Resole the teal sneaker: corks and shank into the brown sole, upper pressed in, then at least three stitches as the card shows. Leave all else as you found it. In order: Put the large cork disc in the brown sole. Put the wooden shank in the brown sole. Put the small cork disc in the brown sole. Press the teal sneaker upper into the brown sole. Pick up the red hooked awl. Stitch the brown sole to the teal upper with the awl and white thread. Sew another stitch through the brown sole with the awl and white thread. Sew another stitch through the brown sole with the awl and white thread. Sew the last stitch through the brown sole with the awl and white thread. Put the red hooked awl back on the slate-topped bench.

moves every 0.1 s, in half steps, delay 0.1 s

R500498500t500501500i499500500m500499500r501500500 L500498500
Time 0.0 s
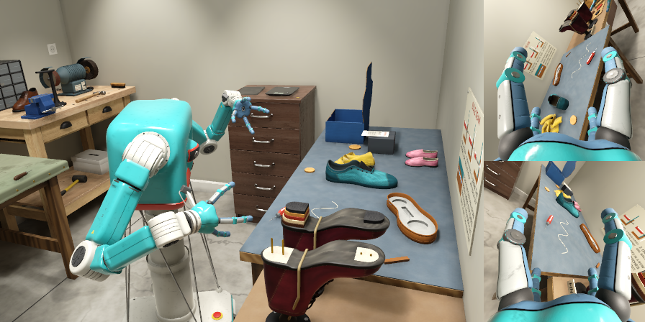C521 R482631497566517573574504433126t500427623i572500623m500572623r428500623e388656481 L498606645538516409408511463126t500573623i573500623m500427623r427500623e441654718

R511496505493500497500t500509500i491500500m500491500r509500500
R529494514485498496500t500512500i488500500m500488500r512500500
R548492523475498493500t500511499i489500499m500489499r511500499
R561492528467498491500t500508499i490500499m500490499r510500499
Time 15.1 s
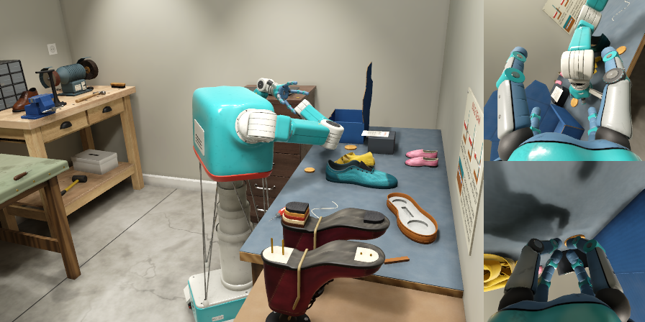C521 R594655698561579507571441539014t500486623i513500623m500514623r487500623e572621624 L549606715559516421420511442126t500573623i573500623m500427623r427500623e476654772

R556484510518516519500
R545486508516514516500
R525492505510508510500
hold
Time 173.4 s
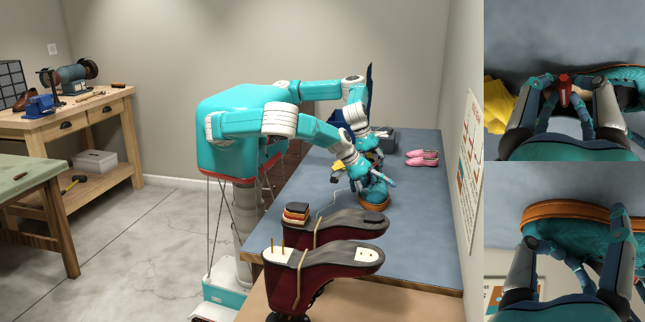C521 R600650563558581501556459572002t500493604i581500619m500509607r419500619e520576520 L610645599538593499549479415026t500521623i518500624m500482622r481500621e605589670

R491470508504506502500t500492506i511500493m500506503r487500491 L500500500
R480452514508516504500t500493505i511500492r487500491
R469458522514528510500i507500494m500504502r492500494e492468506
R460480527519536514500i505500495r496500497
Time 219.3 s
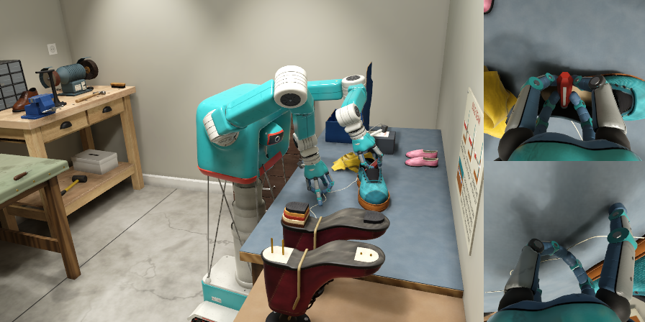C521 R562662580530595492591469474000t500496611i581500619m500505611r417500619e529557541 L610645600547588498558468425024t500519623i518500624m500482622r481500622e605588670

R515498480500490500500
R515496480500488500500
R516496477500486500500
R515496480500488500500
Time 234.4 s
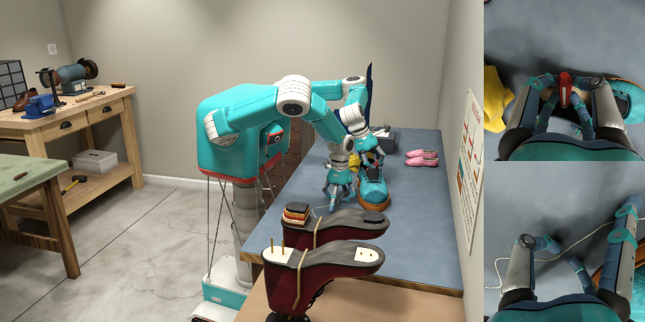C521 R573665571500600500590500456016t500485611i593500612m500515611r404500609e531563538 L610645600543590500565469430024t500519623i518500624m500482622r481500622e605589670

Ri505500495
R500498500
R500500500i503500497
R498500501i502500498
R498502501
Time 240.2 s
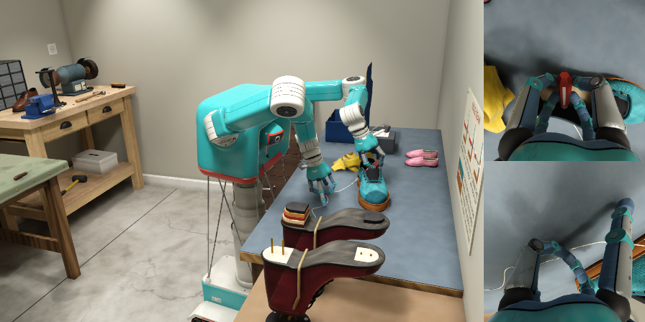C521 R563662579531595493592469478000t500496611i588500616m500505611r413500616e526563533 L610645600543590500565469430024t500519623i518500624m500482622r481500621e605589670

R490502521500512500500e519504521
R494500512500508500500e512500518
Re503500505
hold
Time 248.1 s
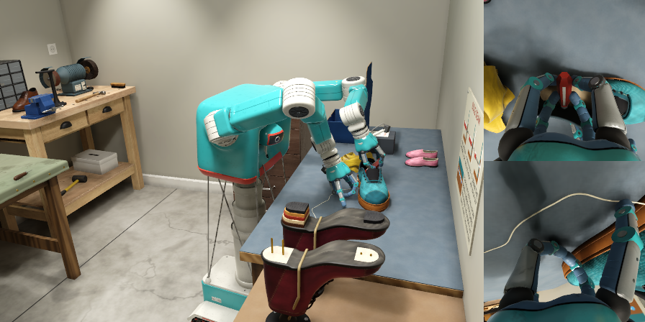C521 R583663574540588474582453467000t500496611i586500616m500505611r418500618e535566542 L610645600543590500565469430024t500519623i518500624m500482622r481500621e605589670

R493500497498496501500i496500503
R493500497
R494500499498498501500
R493500497i494500503
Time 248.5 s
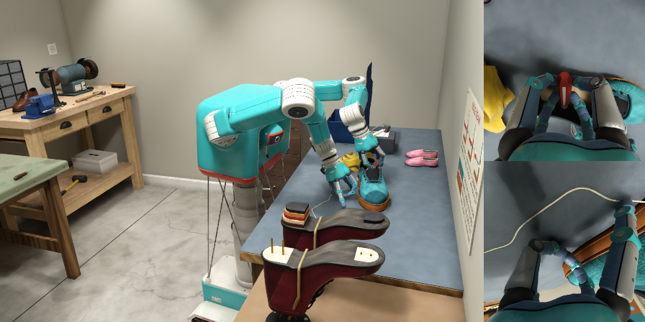C521 R582663573540588475582453468000t500496611i587500616m500505611r419500619e534566541 L610645600543590500565469430024t500519623i518500624m500482622r481500621e605589670

R494500499498498501500i495500503
hold
hold
R496500498498496501500i495500503
R497500495498492501500i494500503
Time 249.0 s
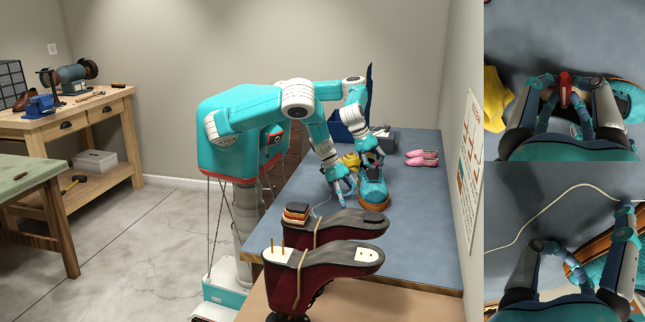C521 R581663573541588475583453469000t500496611i586500616m500505611r419500619e534566541 L610645600543590500565469430024t500519623i518500624m500482622r481500621e605589670

R498500494498492501500e498494501
R498500494498492501500i495500503
R499500496497492499500i497500502
R498500494498492501500i497500502
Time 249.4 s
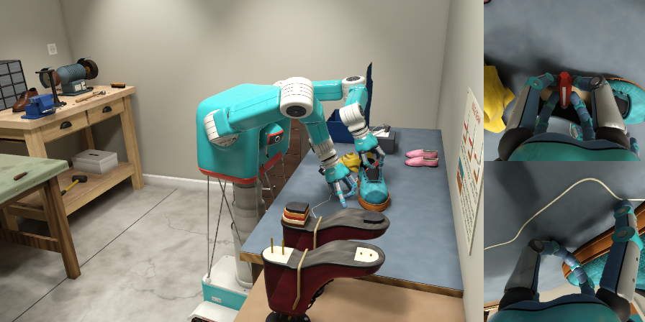C521 R581663572542588478584453473000t500496611i585500616m500505611r419500619e533565540 L610645600543590500565469430024t500519623i518500624m500482622r481500621e605589670

R498500494498492501500
R499498496498494501500i496500503
Rt500502498i496500502m500497497r499500499
Ri498500501r497500498
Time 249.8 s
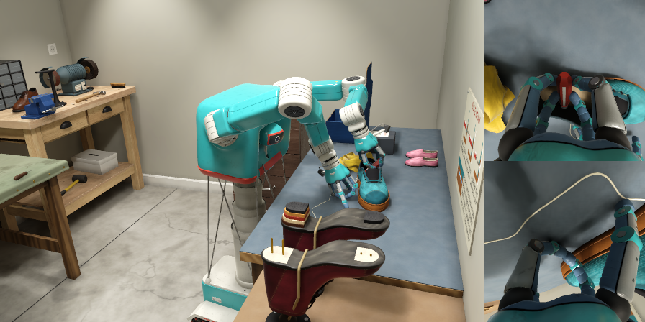C521 R582663571543588480585453477000t500496611i586500616m500505611r419500619e532565538 L610645600543590500565469430024t500519623i518500624m500482622r481500621e605589670

Ri499500501r496500498
R499500498t500502498m500497498
Ri499500501r498500499
Rt500501499r499500499
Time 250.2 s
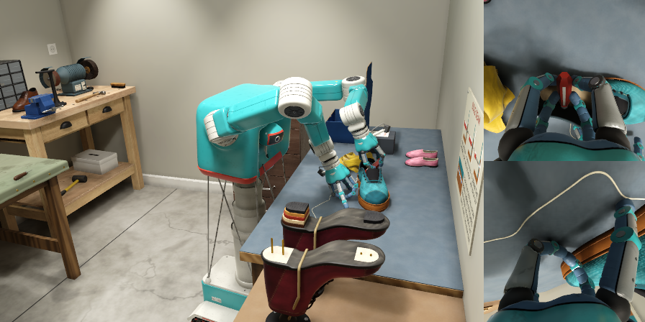C521 R582663571543588480585453477000t500496611i587500616m500506611r415500617e532565538 L610645600543590500565469430024t500519623i518500624m500482622r481500621e605589670

Ri499500501
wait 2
R498498501i500500499
Ri501500499
Rt500501498i499500500
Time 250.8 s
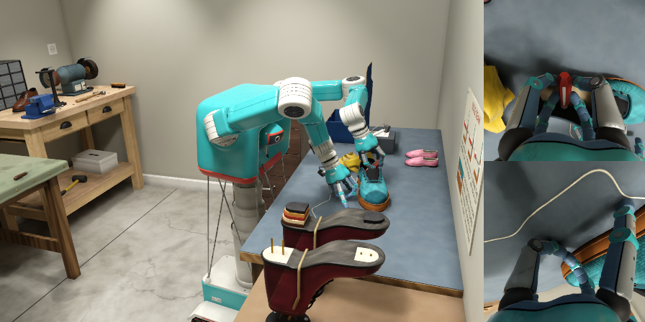C521 R582663571543588480585453477000t500495611i588500615m500506611r414500616e532565538 L610645600543590500565469430024t500519623i518500624m500482622r481500621e605589670

hold
Ri498500501
Rm500498498
Rt500502499
Ri499500501
hold
hold
R501498502
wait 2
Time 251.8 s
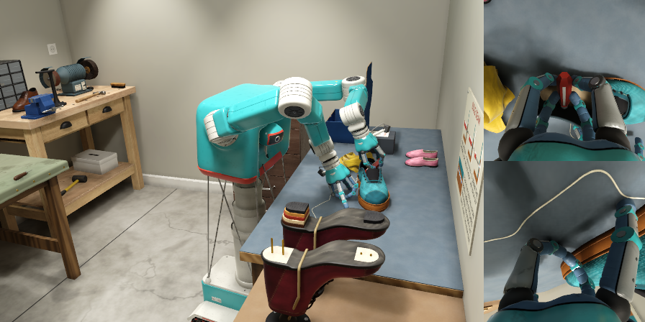C521 R582663571543588480586453478000t500495611i587500615m500506610r414500616e532565538 L610645600543590500565469430024t500519623i518500624m500482622r481500621e605589670

hold
hold
R501498502
Rt500501499
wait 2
R499498503
hold
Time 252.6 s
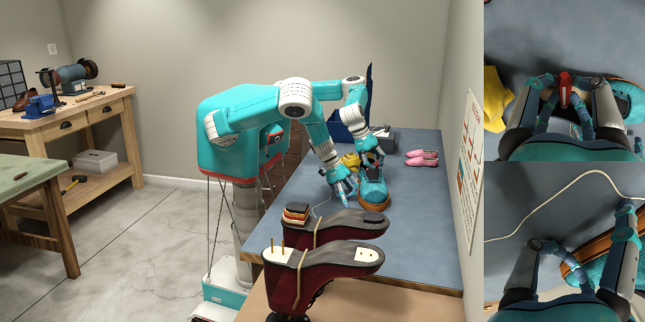C521 R582663571543588480586453478000t500495611i587500615m500506610r414500616e532565539 L610645600543590500565469430024t500519623i518500624m500482622r481500621e605589670

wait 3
R500496500
hold
R500494500
R498492501
R494488502
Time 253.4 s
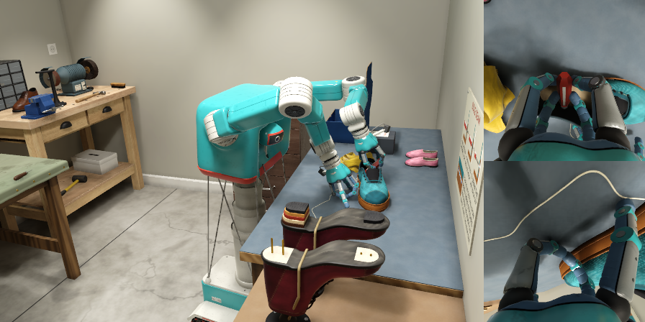C521 R582662572543588479586453478000t500495611i587500616m500506610r414500616e532565539 L610645600543590500565469430024t500519623i518500624m500482622r481500621e605589670

R489488502
R487486502
R484486501
R488490501
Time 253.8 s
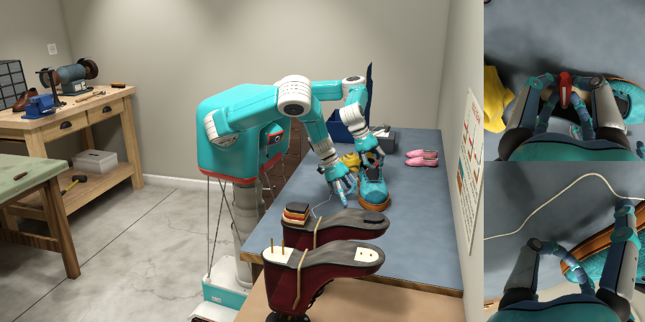C521 R581660572543588479586453478000t500495611i587500616m500506610r414500616e531563539 L610645600543590500565469430024t500519623i518500624m500482622r481500621e605589670

hold
R498498501
hold
R497494499
R493484493t500499499i502500499m500500499r497500498
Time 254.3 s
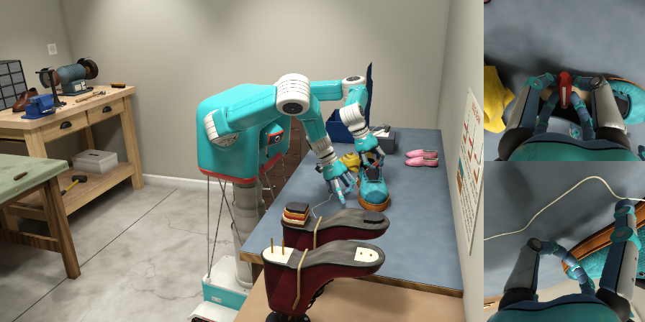C521 R579660572543588479586453478000t500495611i587500616m500506610r414500616e530562538 L610645600543590500565469430024t500519623i518500624m500482622r481500621e605589670

R489472488497496499500t500494500i506500495m500505500r493500495
R497464485494484499500t500491501i509500493m500509501r491500494
R507462485489468498500r493500494e472468490
R516460484486458497500m500505501r495500496e471466496
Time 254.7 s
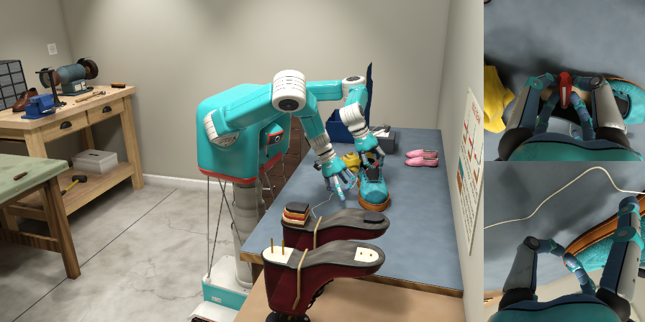C521 R579655570544587480586453483006t500490611i591500612m500509610r408500612e526558536 L610645600543590500565469430024t500519623i518500624m500482622r481500621e605589670

R523460484484452499500t500499500
R531464486484450499500
R535470488483448497500
R536478489483448497500t500501500m500499500
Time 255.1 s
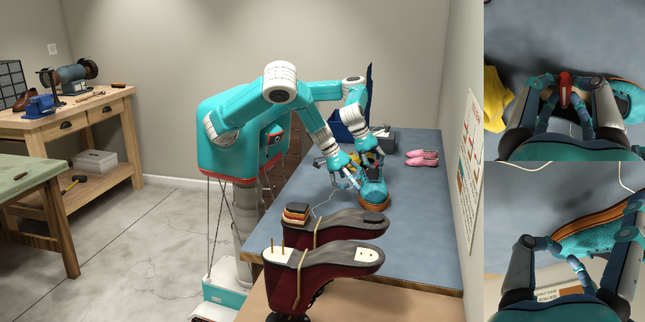C521 R584647566551585486585451519014t500486611i596500609m500514611r403500608e520552535 L610645600543590500565469430024t500519623i518500624m500482622r481500621e605589670

R539488493482450498500e499506491
R547506497482450498500
R552524498484452499500
R544530501489460498500e527534501
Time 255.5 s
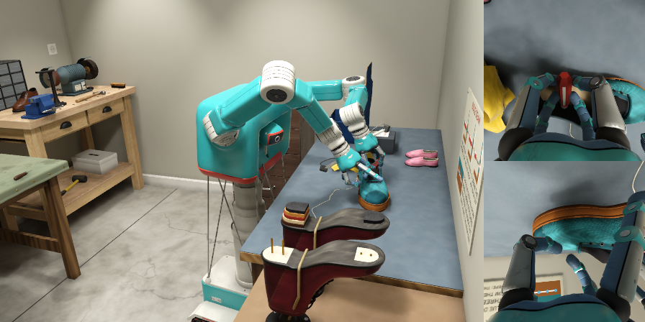C521 R593645565556583496570455555013t500487611i596500609m500513611r403500608e520553534 L610645600543590500565469430024t500519623i518500624m500482622r481500621e605589670

R530526501491472497500e518536490
R514520500494486499500e512530489
R509522503e513526494
R507528503500498500500e513526494
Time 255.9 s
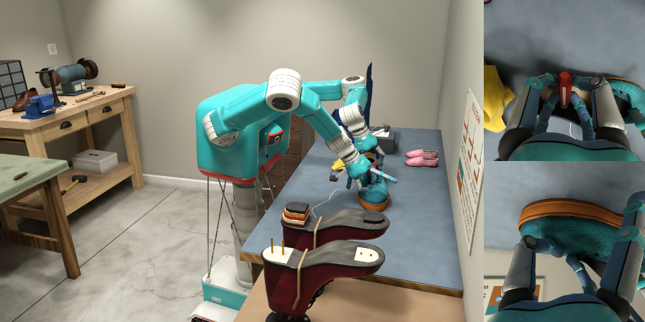C521 R600650565557582502556459572009t500490607i596500609m500513611r403500608e524558534 L610645600543590500565469430024t500519623i518500624m500482622r481500622e605589670

R505534504t500496504i499500501m500498499r501500501
R505534504501500502500t500497504i495500504m500496499r504500503
Rr506500505
Ri495500504
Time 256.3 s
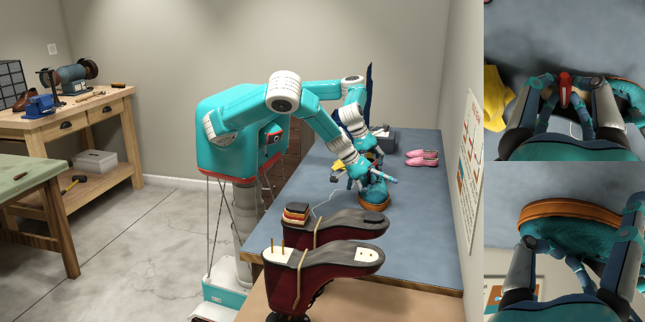C521 R600650565558581502555459573006t500491604i595500610m500511608r405500609e524559533 L610645600543590500565469430024t500519623i518500624m500482622r481500622e605589670

Ri495500504r505500504
Ri495500504m500498500r505500504
Ri494500504r506500504
L503498498
